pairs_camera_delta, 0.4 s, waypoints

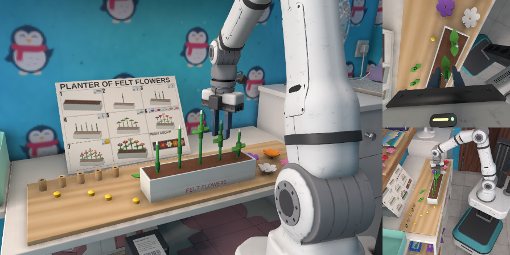R 84 16 905, -2 95 31, 78 21 -59, 28. Base. Camera 454, 1 -95 -31

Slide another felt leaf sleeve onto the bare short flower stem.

position x=-15 y=-64 z=-14 rotation rx=+0.1 ry=+2.7 rz=+0.9 grip=+2 | base forward=+0 left=+0 turn_left=+0.0
